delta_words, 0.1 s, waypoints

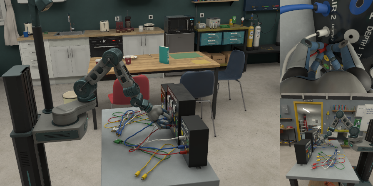R 156 785 1563, 74 66 8, 54 -53 -65, 15, tips 0 -23 156, 13 0 152, 0 11 151, -25 0 157. Base. Camera 862, -1 35 94, 100 3 0

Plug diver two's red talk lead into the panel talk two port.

R up 3 tipaway 0 close 1t500500500i499500500m500500500r501500500 B500500500
